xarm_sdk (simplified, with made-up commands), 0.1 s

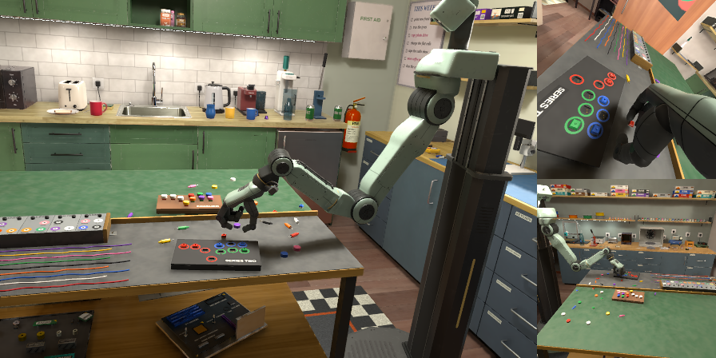R 686 175 48, -1 0 -100, 100 -6 -1, 17, tips 23 30 134, 23 79 131, 8 52 89, -13 49 79. Base. Camera 613 1391 630, -1 -95 -31, -100 -1 7
arm.set_servo_cartesian([686.1, 175.2, 48.4, -179.2, -0.1, 86.4])
arm.set_gripper_position(125)
arm.move_thumb(23.1, 29.6, 133.8)
arm.move_index(23.1, 78.8, 130.6)
arm.move_middle(8.2, 52.5, 89.2)
arm.move_ring(-13.3, 48.7, 79.4)
base.move(0.0, 0.0, 0.0)

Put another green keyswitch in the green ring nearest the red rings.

arm.set_servo_cartesian([689.3, 120.5, 48.4, -179.2, -0.1, 81.9])
arm.set_gripper_position(89)
arm.move_thumb(22.1, 34.2, 129.6)
arm.move_index(22.7, 79.1, 130.5)
arm.move_middle(8.2, 52.3, 88.7)
arm.move_ring(-13.3, 48.6, 79.2)
base.move(-0.2, 0.0, 0.0)
